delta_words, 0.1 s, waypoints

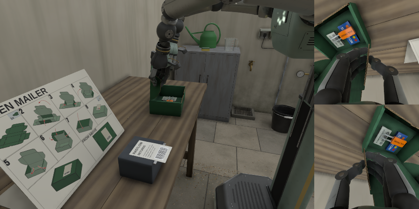R 46 288 1090, -25 96 -12, 25 -5 -97, 0, tips 0 -9 144, 23 5 146, 0 6 146, -23 8 146. L -5 288 848, -17 96 20, -64 5 -76, 0, tips 0 10 145, 23 -5 145, 0 -5 147, -23 -6 147. Base. Camera 460, -1 43 90, 100 1 0

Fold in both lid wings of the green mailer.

R right 1 near 5 tipnear 1 cw 5t500517491i500494497m500490496r500490495 L right 2 down 1 away 4 tipaway 1 ccw 5t500480490i500506497m500511495r500511495 B500500500
